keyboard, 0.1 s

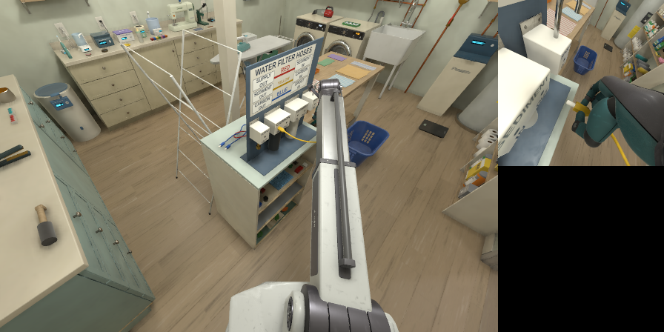R 346 591 840, -27 96 4, 78 20 59, 0, tips 17 37 104, 19 60 105, 7 33 70, -8 29 64, -17 31 56. Base. Head 0 49. Camera 1682, 0 75 66, 100 0 0

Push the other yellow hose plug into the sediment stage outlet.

> a8 r3 w7 i1 q3 j1
